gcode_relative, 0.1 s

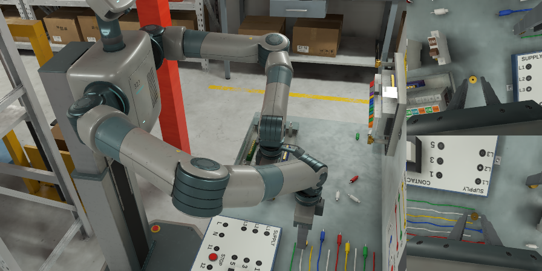R 644 -244 35, -1 0 -100, 9 100 0, 40. L 534 -78 36, 0 0 -100, -10 -100 0, 39. Base. Camera 624 -988 977, -25 76 -61, 97 24 -9

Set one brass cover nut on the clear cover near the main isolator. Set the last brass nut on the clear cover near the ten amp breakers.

T1 G91 G1 X0.1 Y1.0 Z0.0
